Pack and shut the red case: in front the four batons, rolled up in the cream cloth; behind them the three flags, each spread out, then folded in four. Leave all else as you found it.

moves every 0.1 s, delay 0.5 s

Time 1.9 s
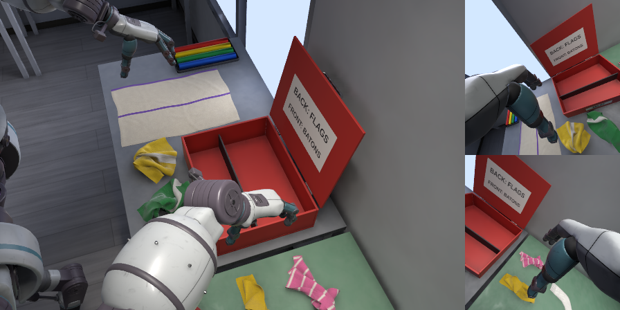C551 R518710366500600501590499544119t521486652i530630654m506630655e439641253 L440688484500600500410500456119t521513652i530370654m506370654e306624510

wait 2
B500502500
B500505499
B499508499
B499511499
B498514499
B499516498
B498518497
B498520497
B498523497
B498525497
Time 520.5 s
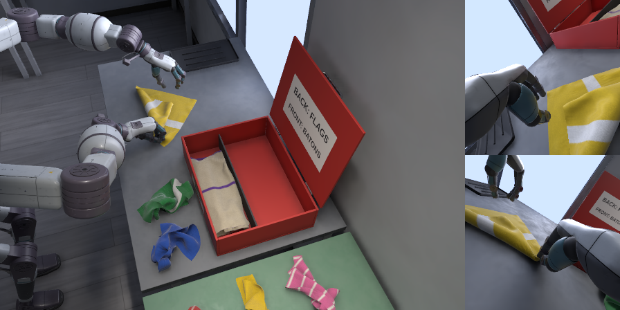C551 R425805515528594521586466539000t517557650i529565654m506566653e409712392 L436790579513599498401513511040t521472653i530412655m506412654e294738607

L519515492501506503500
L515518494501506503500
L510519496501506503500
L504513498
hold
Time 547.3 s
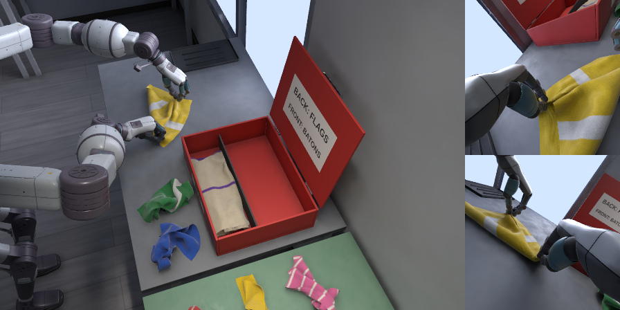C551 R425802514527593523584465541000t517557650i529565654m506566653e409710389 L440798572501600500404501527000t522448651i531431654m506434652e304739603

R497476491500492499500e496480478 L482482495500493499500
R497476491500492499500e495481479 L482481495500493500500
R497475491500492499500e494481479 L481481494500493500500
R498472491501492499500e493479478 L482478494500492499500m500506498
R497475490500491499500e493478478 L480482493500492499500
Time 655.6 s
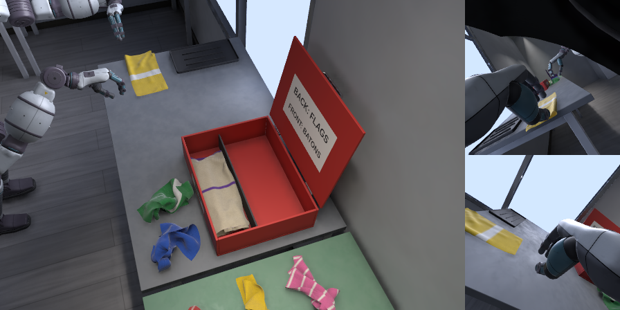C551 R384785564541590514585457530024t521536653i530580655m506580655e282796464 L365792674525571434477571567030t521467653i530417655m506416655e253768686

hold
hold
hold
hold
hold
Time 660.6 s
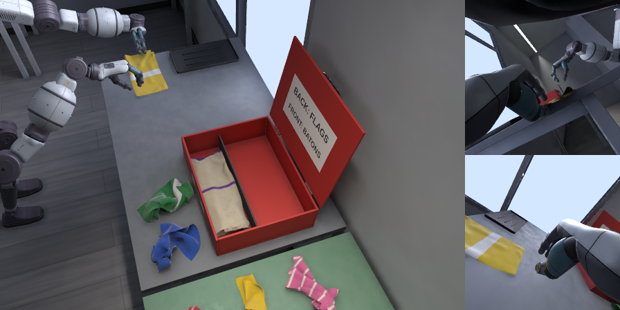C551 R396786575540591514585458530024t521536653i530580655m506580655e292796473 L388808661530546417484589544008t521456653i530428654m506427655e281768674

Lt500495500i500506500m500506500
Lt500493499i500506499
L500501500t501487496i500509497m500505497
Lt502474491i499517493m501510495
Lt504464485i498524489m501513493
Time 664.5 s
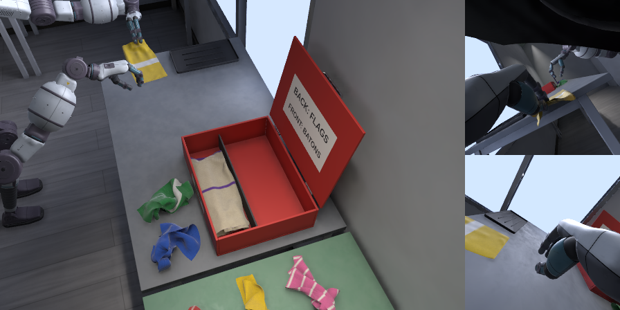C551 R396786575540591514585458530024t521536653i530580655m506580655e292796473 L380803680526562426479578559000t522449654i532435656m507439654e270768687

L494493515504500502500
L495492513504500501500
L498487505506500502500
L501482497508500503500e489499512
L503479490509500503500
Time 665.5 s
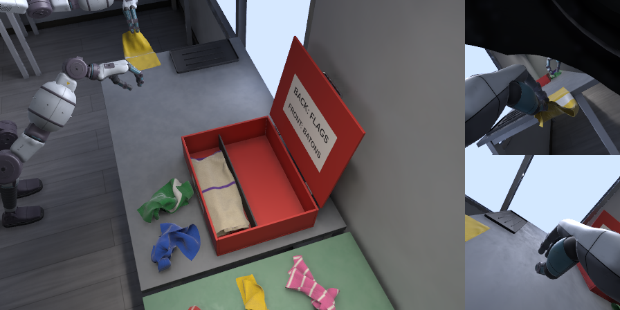C551 R396786575540591514585458530024t521536653i530580655m506580655e292796473 L377794689521576439474565572000t522449654i532435656m507439654e263765697

L506485482509500502500
L507487481508500503500
L508488480508500503500
L508490479508500503500e507491501
L508491479509500503500
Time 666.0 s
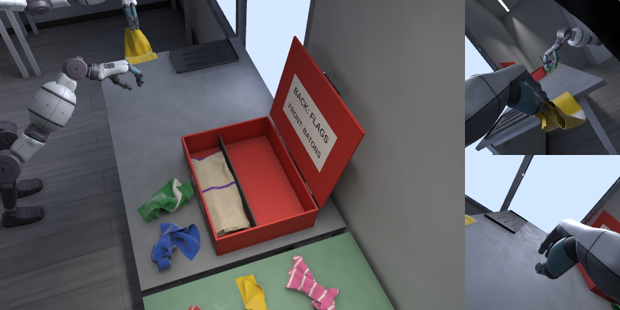C551 R396786575540591514585458530024t521536653i530580655m506580655e292796473 L379785682517586452471551581000t521449654i532436655m507439654e262763699

L507492479509500503500
L507494478509500503500
L507495479508500503500
L505497486505500502500
hold
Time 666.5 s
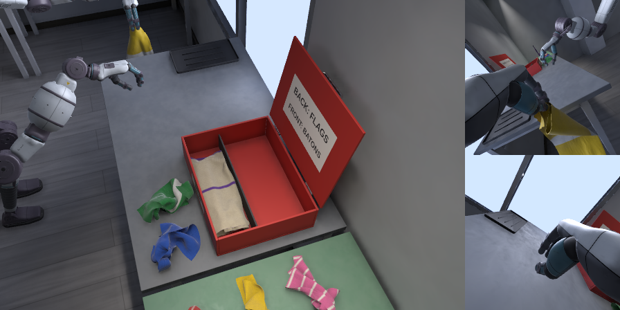C551 R396786575540591514585458530024t521536653i530580655m506580655e292796473 L383780672512593465469537588000t521449654i532436655m507439654e265759700

hold
hold
hold
hold
hold
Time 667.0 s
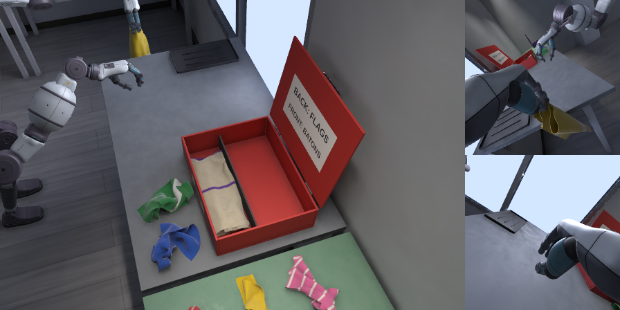C551 R396786575540591514585458530024t521536653i530580655m506580655e292796473 L385778665508597476468526591000t521449654i532436655m507439654e268757698

hold
hold
hold
hold
hold
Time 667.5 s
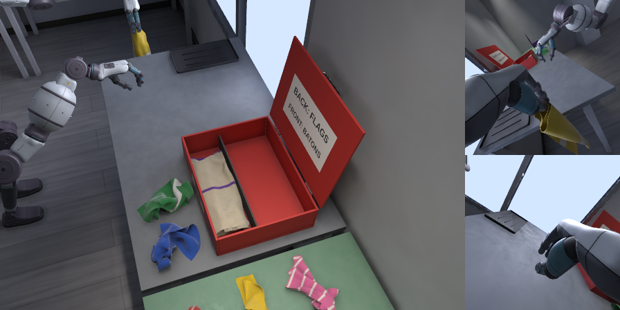C551 R396786575540591514585458530024t521536653i530580655m506580655e292796473 L385778665509597475468526591000t521449654i532436655m507439654e268757698

hold
hold
hold
hold
hold
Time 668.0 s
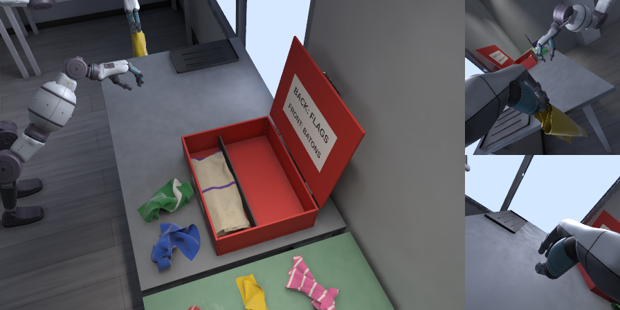C551 R396786575540591514585458530024t521536653i530580655m506580655e292796473 L385778665509597475468526591000t521449654i532436655m507439654e268757698

hold
R493499491 L500491499501500500500t504470487i497521491
R486499483 L499481498502500501500t503475490i497518493m500508496
R482498477 L498474497503500501500t503479492i499516494m500507497
R482497477 L498474496503500501500t503481493i500515494m500506497
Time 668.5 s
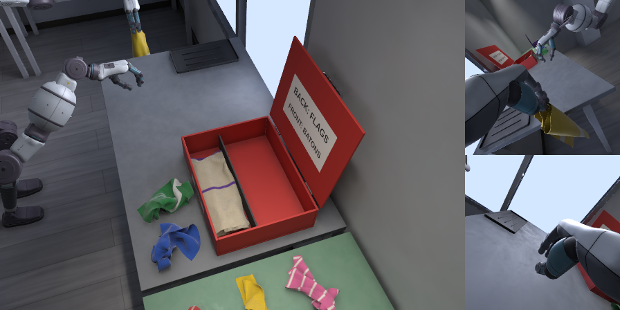C551 R396786575540591514585458530024t521536653i530580655m506580655e292796473 L385778665509597475468526591000t521449654i532436655m507439654e268757698

R483498477 L499475498503500501500t502482494i498513495m500505497
R483499478 L499475498503500501500t502482494i498511496
R483499478 L499476498503500501500t502483495m500504498e504484504
R483498478 L499475497503500501500t502484495i499510496
R483498478 L499474498503500501500t502485495
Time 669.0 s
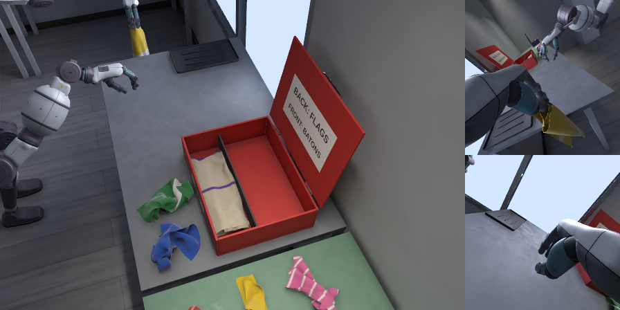C551 R390785567540590514585457530024t521536653i530580655m506580655e287795464 L384770664508597479467523592000t521451654i531437655m506440655e270753699

R483499478e484489473 L498476497m501503498
R483499478 L499476498502500501500i499509497
R484498479 L499478498503500501500
R489499486 L500484498t502485496
L500494499501500501500
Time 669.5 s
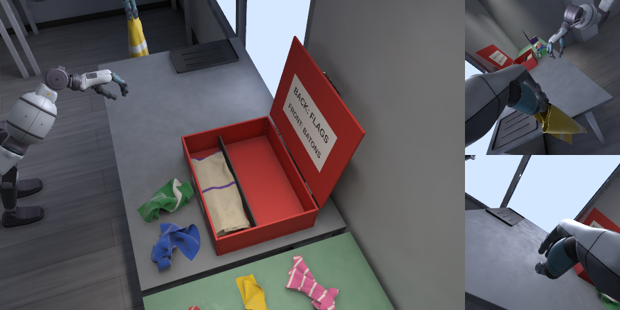C551 R381784556540590514585457530024t521536653i530580655m506580655e277792452 L384758663506598484467517593000t520451654i530437655m505440655e272746700

hold
hold
hold
hold
L499499499
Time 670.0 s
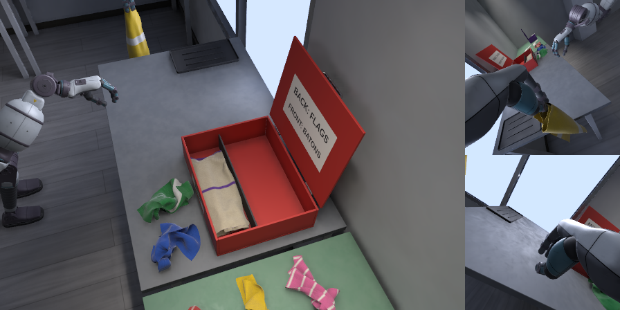C551 R375784548540590514585457530024t521536653i530580655m506580655e271787442 L383749662505599487467514593000t520450654i530436655m506439655e274741701

R500500499 L499499499
hold
hold
hold
hold
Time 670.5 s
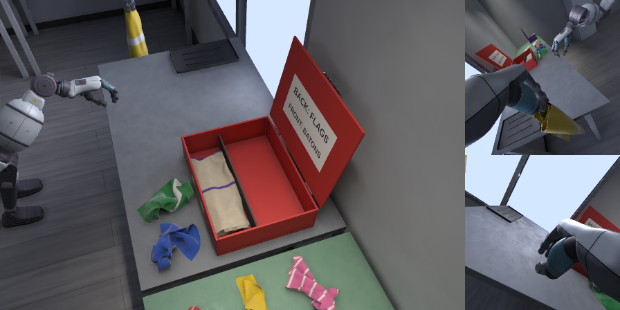C551 R375784548540591514585458530024t521536653i530580655m506580655e271787442 L383749662504599487467514593000t520450654i531436655m506439655e274741700

hold
hold
hold
hold
hold
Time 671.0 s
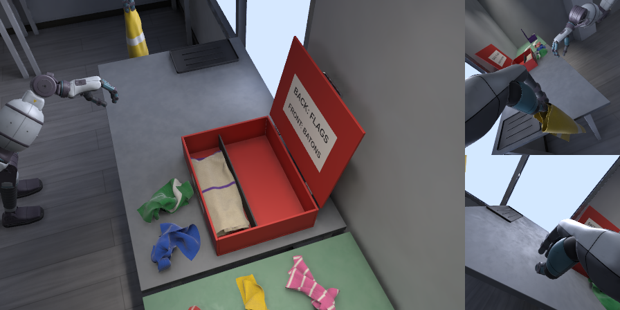C551 R375784548540591514585458530024t521536653i530580655m506580655e271787442 L383749662504599487467514593000t520450654i531436655m506439655e274741701

hold
hold
hold
hold
hold
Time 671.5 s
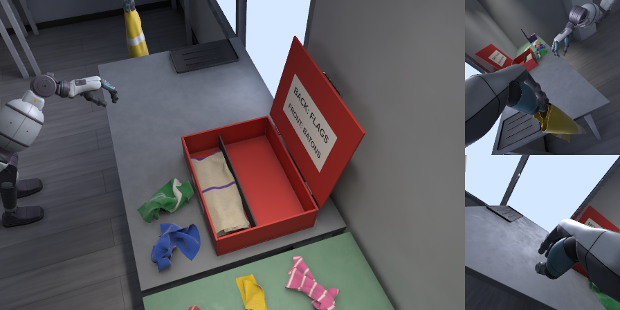C551 R375784548540591514585458530024t521536653i530580655m506580655e271787442 L383749662504599487467514593000t520450654i531436655m506439655e274741701

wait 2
L503505492501500500500
L506510484502500500500
R500500500 L507514478503500501500
L507514479503500501500
L507515481503500501500
L506515482503500501500
L506515482503500501500
L506516482503500501500e506501493
L506517482503500501500
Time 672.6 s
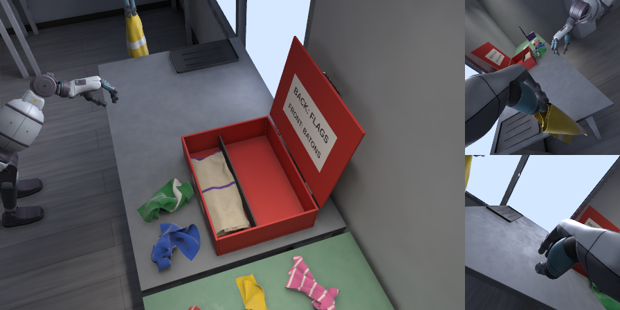C551 R375784548540591514585458530024t521536653i530580655m506580655e271787442 L386753655503599490467510594000t520450654i531436655m506439655e277743697

L506517483503500501500
L506518483503500501500
L506518483503500500500
L506518483503500500500
L505518483503500501500
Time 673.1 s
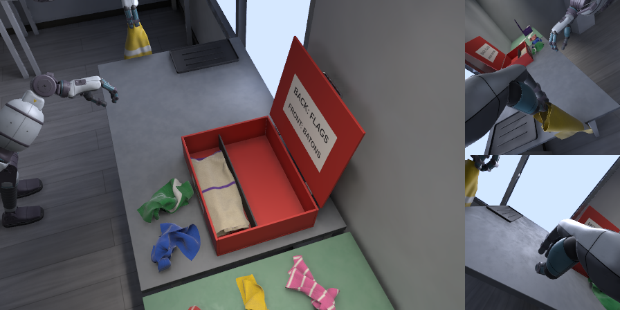C551 R375784548540591514585458530024t521536653i530580655m506580655e271787442 L389761646501600495466505594000t520450654i531436655m506438655e280744693

L505518484503500501500
L506518483503500501500
L506517483503500501500
L506516483503500501500
L506517482503500500500
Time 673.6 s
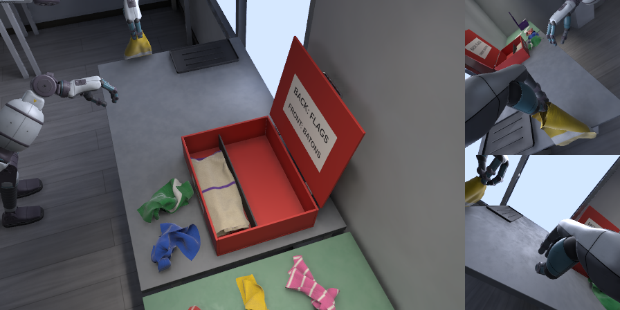C551 R375784548540591514585458530024t521536653i530580655m506580655e271787442 L392770638500600501466499594000t520450654i531436655m506438655e283747688

L506516482503500500500
L506516482503500501500
L506515481503500501500
L507516482503500501500
L507515481503500500500
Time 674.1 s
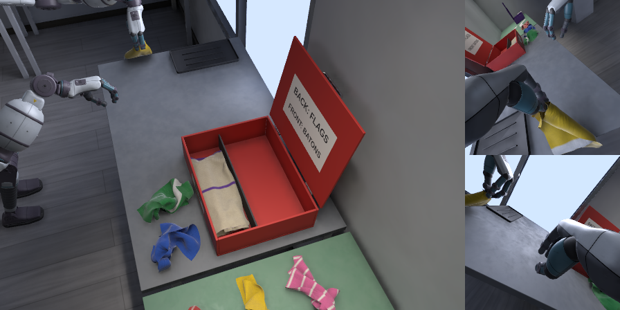C551 R375784548540591514585458530024t521536653i530580655m506580655e271787442 L395779630498600506467494594000t520450654i531436655m506438655e287749681

L507515481503500500500
L506514480503500501500e509498485
L506514480503500501500
L507513481503500501500
L507514480503500501500
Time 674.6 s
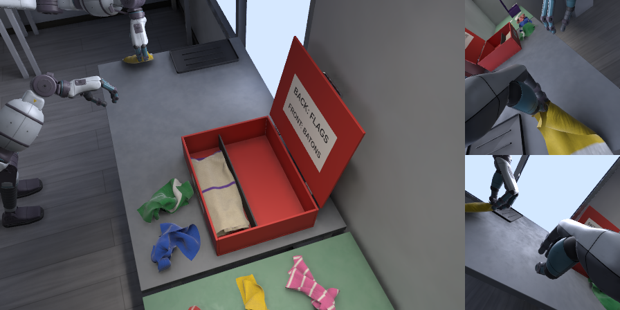C551 R375784548540591514585458530024t521536653i530580655m506580655e271787442 L398787621496599511467488594000t520450654i531436655m506438655e291750674

L507513480503500501500
L507514479503500500500
L506513481503500500500
L504508488
hold
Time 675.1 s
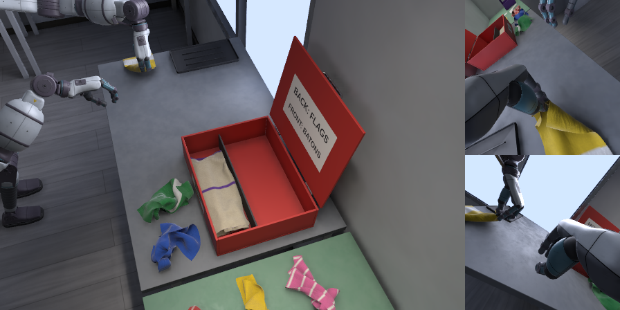C551 R375784548540591514585458530024t521536653i530580655m506580655e271787442 L401794611494599516467483593000t520450654i531436655m506438655e296749665

hold
hold
hold
hold
hold
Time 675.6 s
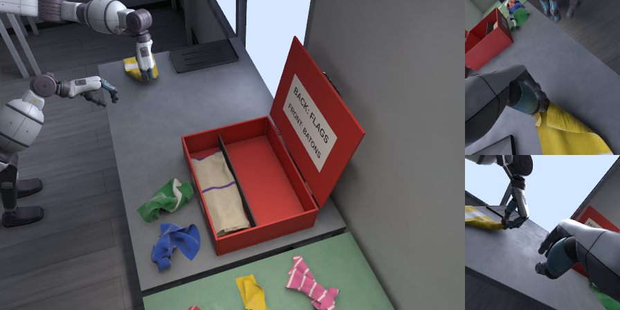C551 R375784548540591514585458530024t521536653i530580655m506580655e271787442 L404799604493598520467479592000t520450654i531436655m506438655e299749657

L500501500
hold
hold
hold
hold
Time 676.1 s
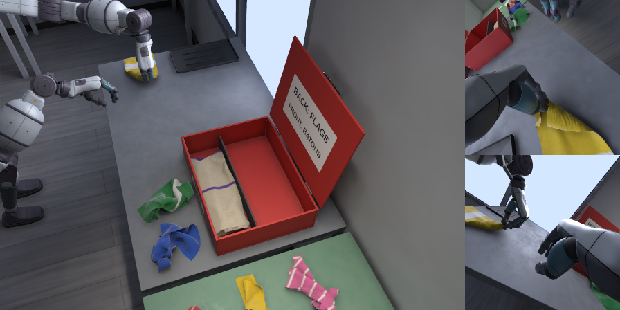C551 R375784548540591514585458530024t521536653i530580655m506580655e271787442 L404799604493598519467479592000t520450654i531436655m506438655e299749658

hold
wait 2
L502502495501500501500
L504504490503500501500
L505505485504501501500
L505505485504501501500
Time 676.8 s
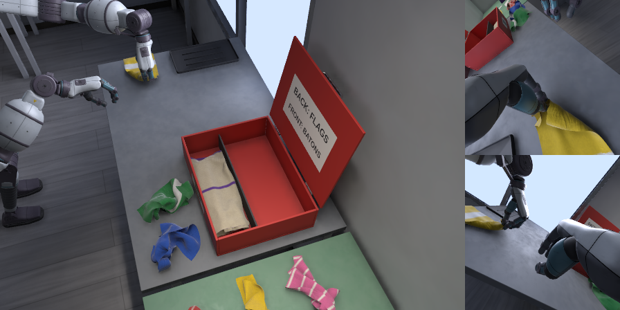C551 R375784548540591514585458530024t521536653i530580655m506580655e271787442 L404799604493598519467479592000t520450654i531436655m506438655e299749658

L505504486504500501500
L505504486504500501500
L505505486503500501500e508489483
L505505486503500501500e508488484
L504504488503500501500e507488487
L503503489e506491489
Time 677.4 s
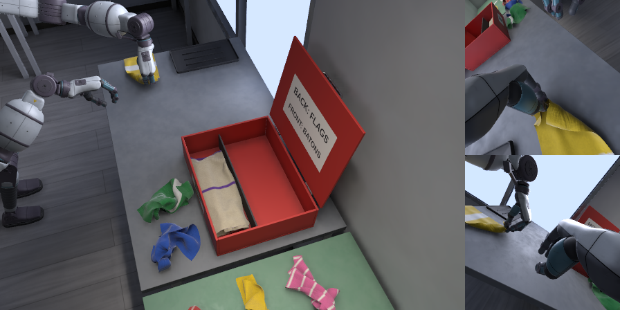C551 R375784548540591514585458530024t521536653i530580655m506580655e271787442 L406802599491597524468474591000t520450654i531436655m506438655e302747649

L503502491501500500500e504492491
L504502491501500500500e504492490
L503502491501500500500e504492490
L503503491e504492491
L503502491501500500500e504492489
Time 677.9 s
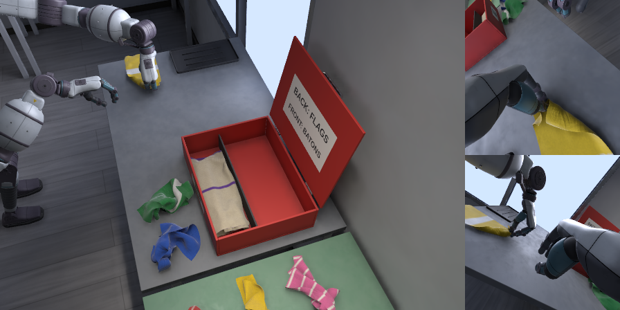C551 R375784548540591514585458530024t521536653i530580655m506580655e271787442 L408804593489595530469468590000t520450654i531436655m506438655e306742642

L503503492t502487496e504493489
L502501494t502493497i499505498m500500499e502495495
L502500497498500499500t502503499i499495500m500492500e501496503
L501500499496500499500t501509499i499488501m500487500e499499508
L501500501496500498500t503509499i500486500m500487500e499499511
